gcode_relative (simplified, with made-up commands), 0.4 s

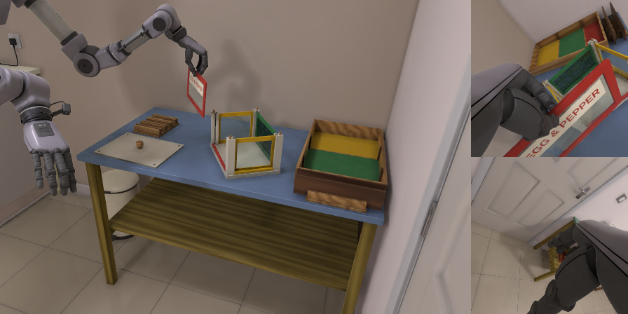R 420 -296 225, -1 -20 -98, 80 -59 11, 96, tips 15 -12 123, 26 105 124, 5 106 125, -16 106 122, -40 102 103. L 600 357 322, 0 0 -100, -96 -26 0, 0, tips 16 -41 123, 21 -56 124, 5 -53 125, -11 -50 121, -29 -52 109. Base. Camera 902 -953 673, -10 88 -46, 99 13 4

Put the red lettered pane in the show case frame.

T2 G91 G1 X4.1 Y-2.1 Z0.3 A-0.4 B-0.1 C2.0 S0.0
